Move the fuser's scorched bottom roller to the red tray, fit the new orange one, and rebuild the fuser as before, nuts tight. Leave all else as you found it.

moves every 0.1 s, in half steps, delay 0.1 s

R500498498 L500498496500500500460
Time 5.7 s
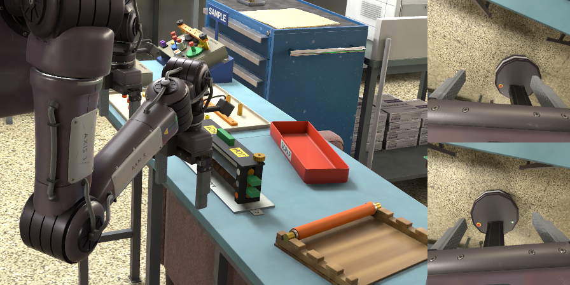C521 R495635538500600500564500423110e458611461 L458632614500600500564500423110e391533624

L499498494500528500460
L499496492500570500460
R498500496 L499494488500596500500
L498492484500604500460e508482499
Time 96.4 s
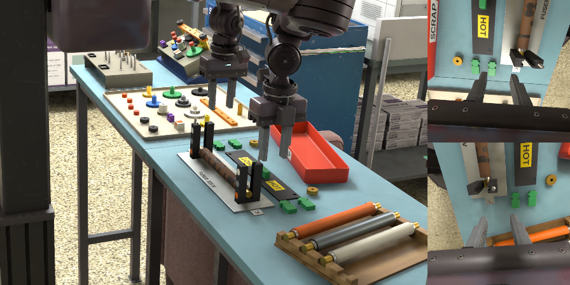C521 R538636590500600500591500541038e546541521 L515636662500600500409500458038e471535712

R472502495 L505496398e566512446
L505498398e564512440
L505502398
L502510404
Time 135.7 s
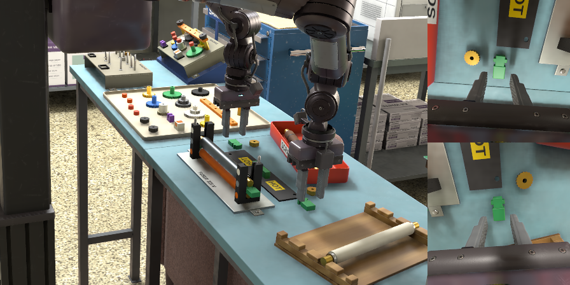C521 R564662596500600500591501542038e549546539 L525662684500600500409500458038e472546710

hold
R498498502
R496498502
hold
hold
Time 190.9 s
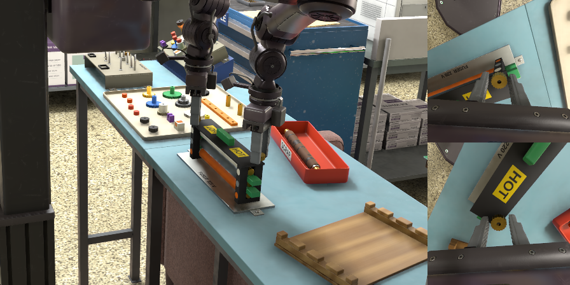C521 R535643601500600500521500598033e550536539 L499643654500600500484500599033e467543714

R498498500500388500500 L498500500500386500500
R498498498500388500500e500474516 L498500498500386500500
R498498500500388500500 L498498498500388500500e496514500
R498498500500388498500e501492506 L498498498500388500500e504492498
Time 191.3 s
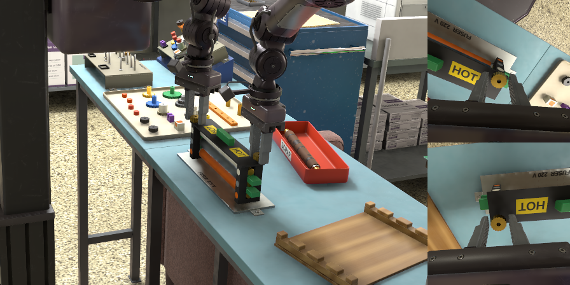C521 R535643601500600500440500580033e550531542 L499643654500600500414500552033e465548714

R498498500500388500500 L498498500500388500500
R498502496500388500500e500508496 L498500498500386500500e498508500
R500498498500386500500 L498500498500386500500e504496498
R498500498500386500500e500504500 L498498500500386500500e504492498
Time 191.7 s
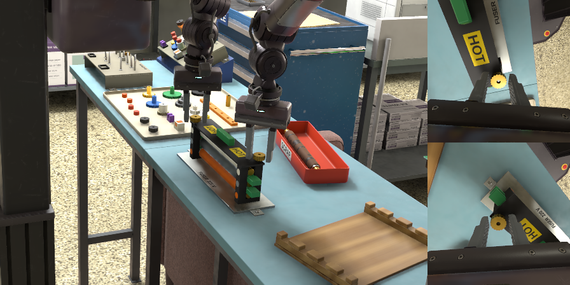C521 R535643601500600500400500507033e550530542 L499643654500600500405500469033e465547714

R498498500500388500500 L498498500500388500500
R496500498500388500500e500502502 L498500498500388500500e502500500
R498498500500386500500e500504500 L498500500500386500500e504496498
R498498498500386500500 L498498500500386500500
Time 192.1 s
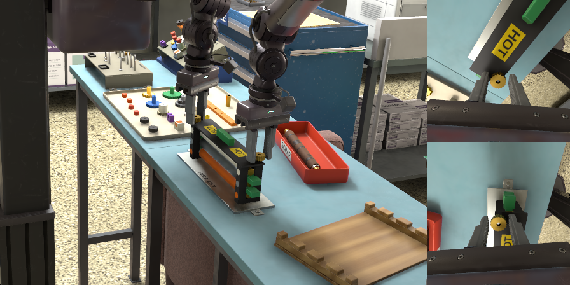C521 R535643601500600500430500428033e550531542 L499643654500600500462500408033e466547714

R498498500500396500467 L498498498500394500467e496514500
R498500500500436500500 L496500500500434500500
R498498500500476498500
L498498500
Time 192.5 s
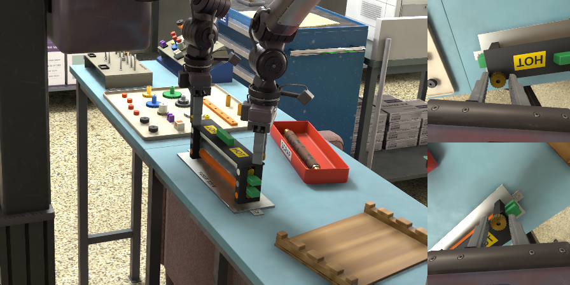C521 R535643601500600500484500401029e550528544 L499643654500600500522500403024e465549714

R498498498500500500500 L498498498500500500500
hold
hold
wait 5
R498498498500548500500 L498498498500548500500
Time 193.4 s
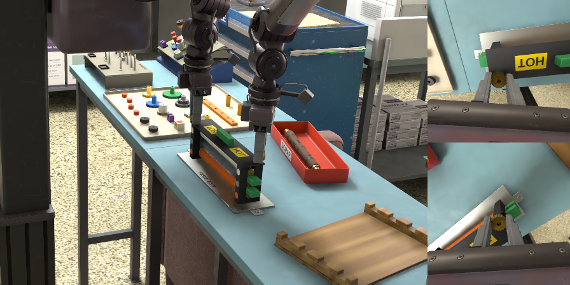C521 R535643601500600500484500401023e550528544 L499643654500600500522500403023e465549714

R498498498500596500500 L498498498500596500500e510482497
R498498498500612500500 L498498498500612500500
R498498498502612500500 L498498498500614500500
R498498498502612500500 L498498498500614500500e513480493
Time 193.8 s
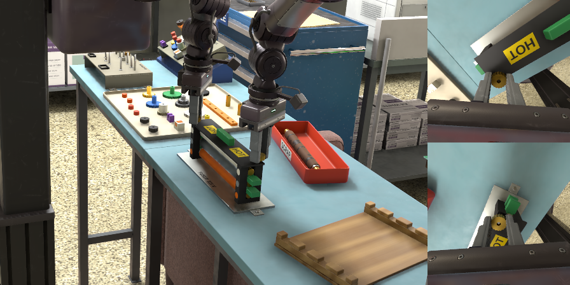C521 R535643601500600500426500433023e550534540 L499643655500600500456500410023e466546714

R498498496502614500500 L498498498500614500500
R498498496502614500500 L498498498500612500500
R498498496500612500500e499518492 L498498498500612500500e511480495
R498498498500612500500 L498498498500614500500
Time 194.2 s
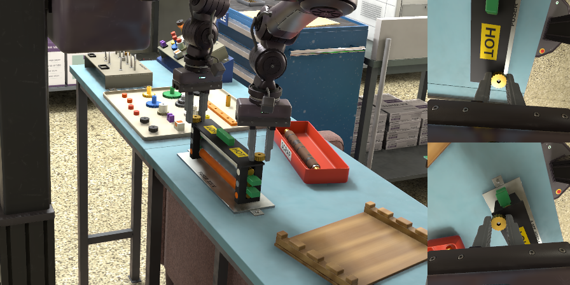C521 R535643601500600500401500513023e550539537 L499643655500600500403500475023e468541713

R496498498500614500500 L498498498500614500500
R496498498500614500500 L498498498500614500500e513478493
R496498498500612500500e499516492 L498498498500612498500
R496498498502612500500 L496498498500612498500
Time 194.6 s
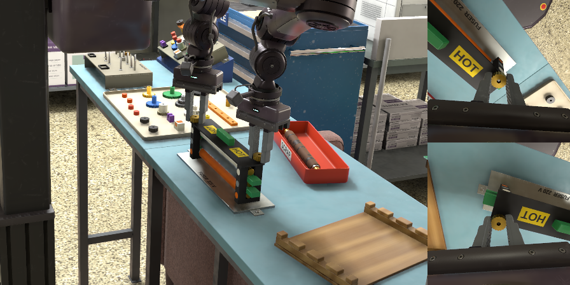C521 R535643601500600500445500583023e549543536 L499643655500600500418500557023e471536712

R496498498502612500500 L496498498500614500500
R496498498502612500500 L496498498500614500500e513476489
R496498498502614500500 L496498498500614500500
R496498498502614500500e500498500 L496498498500614500500e502494498
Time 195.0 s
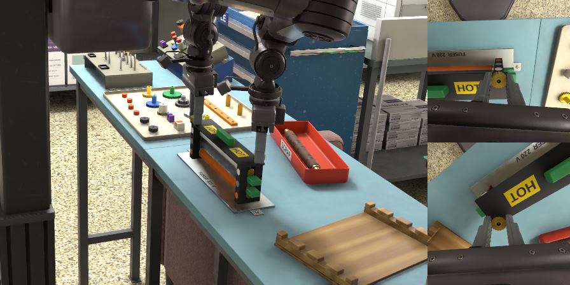C521 R535643601500600500527500596023e548548534 L499643655500600500490500600023e474531710

R496498498502612500500e502492504 L496498498500612500500
R496498498500612500500 L496498498500612500500e498506502
R496498498500614500500e502498502 L496498498500614500500
R498498498502612500500e502490502 L496498500500614500500e500504504
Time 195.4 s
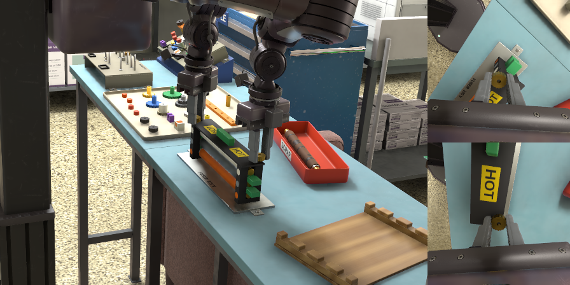C521 R535643601500600500591500542023e549547534 L499643654500600500569500572023e474531710

R498498498502612500500 L498498500500614500500
R498498498500614500500e500502500 L498498500500612500500e500502500
R498498498500612500500e502496504 L498498500500612500500e496504504
R498498498500612500500 L498498500500614500500
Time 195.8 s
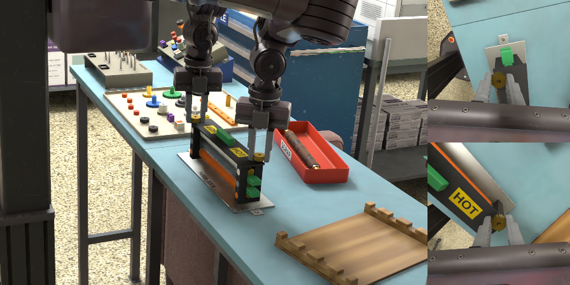C521 R535643601500600500591500459023e548547534 L499643654500600500600500495023e473532710

R498498498500606500510 L498498500500606500510
R498498498500566500500e500504498 L498498500500564500500
L498498500500522500500
hold
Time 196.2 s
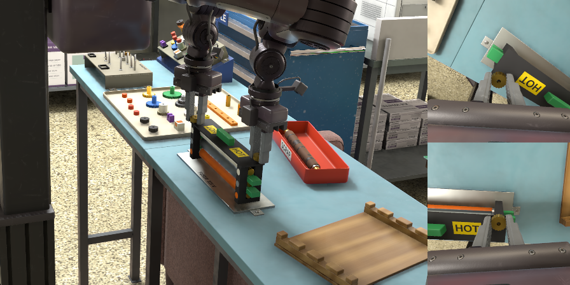C521 R535643601500600500552500415023e548549533 L499643654500600500579500439023e474530709

R498498500502500500500
hold
hold
hold
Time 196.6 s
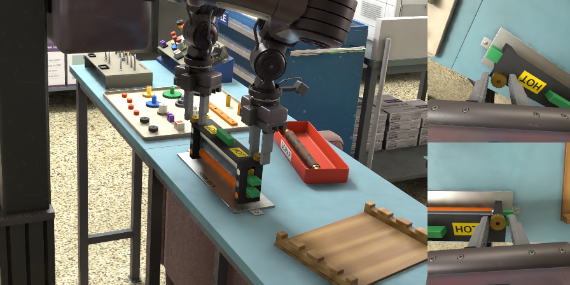C521 R535643601500600500551500414033e548549533 L499643654500600500578500438033e474529709

hold
hold
R496500502
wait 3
R498498500500452500500 L498498498500454500500
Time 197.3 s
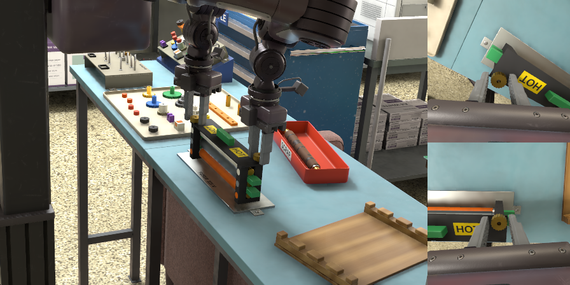C521 R535643601500600500551500414033e548549533 L499643654500600500578500438033e474529709

R498498500500404500500 L498498498500404500500
R498498500500388500500 L498500500500388500500
R498498500498388498500e507476513 L498500502500388500500
R498498500500388498500 L498500500500386500500
